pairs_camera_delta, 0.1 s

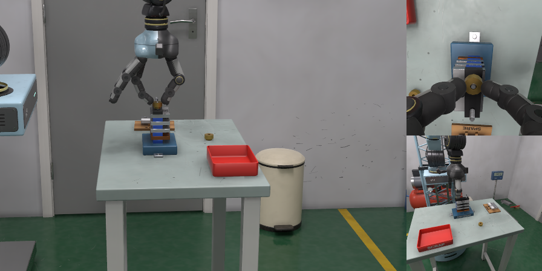R -121 -101 1767, -1 96 27, -100 1 -9, 18, tips 0 -22 175, 30 111 167, 0 19 177, -30 111 167. Camera 533, 1 -96 -27

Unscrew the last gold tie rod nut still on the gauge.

position x=+0 y=+3 z=+1 rotation rx=+0.0 ry=+1.9 rz=+0.5 grip=-15 thumb thumb_x=+0 thumb_y=+1 thumb_z=+0 index index_x=+0 index_y=+0 index_z=+0 middle middle_x=+0 middle_y=-1 middle_z=+0 ring ring_x=+0 ring_y=+0 ring_z=+0
